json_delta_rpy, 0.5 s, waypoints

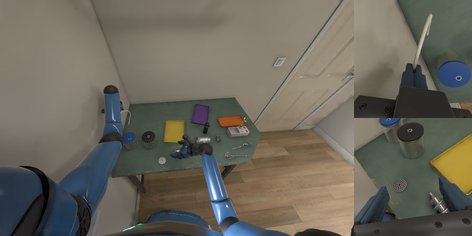R 491 58 146, 30 72 -63, 92 -38 0, 94. L 666 508 233, 9 24 -97, -40 -88 -26, 4. Base. Camera 110 9 843, 68 8 -73, 11 -99 0

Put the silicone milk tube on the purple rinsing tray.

{"right": {"position": {"x": -24.7, "y": -45.3, "z": 22.2}, "rotation": {"roll": 0.1, "pitch": 0.1, "yaw": 0.3}}, "left": {"position": {"x": 6.7, "y": 9.4, "z": -3.5}, "rotation": {"roll": 0.6, "pitch": 0.7, "yaw": 0.2}, "grip": 0.00}}
